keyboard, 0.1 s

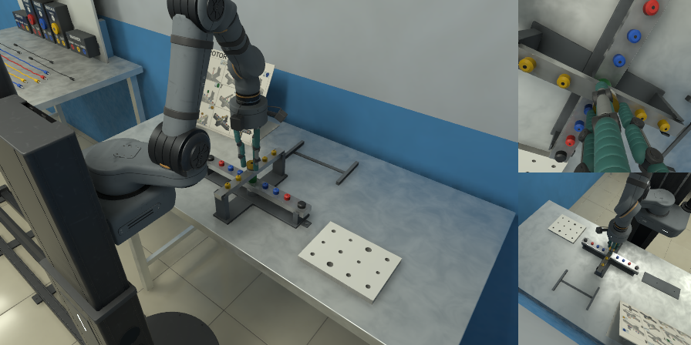R -29 650 900, 2 100 -1, -53 2 85, 31. Base. Camera 777, -1 61 79, 100 1 0

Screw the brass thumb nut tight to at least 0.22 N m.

> e11 x11
